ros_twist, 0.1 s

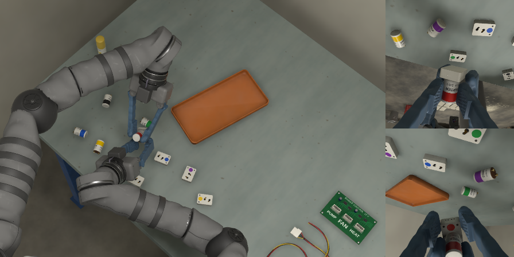R 518 132 928, 79 -8 -61, -17 93 -34, 27. L 531 144 965, -58 1 -81, -9 -99 6, 19. Camera -64 -191 2473, 40 13 -91, 37 -93 3

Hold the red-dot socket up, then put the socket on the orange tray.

right_twist: {linear: {x: 0.000, y: 0.000, z: 0.000}, angular: {x: 0.00, y: 0.00, z: 0.00}}
right_gripper: {position: 0.000}
left_twist: {linear: {x: 0.000, y: 0.000, z: 0.000}, angular: {x: 0.00, y: 0.00, z: 0.00}}
left_gripper: {position: 0.034}
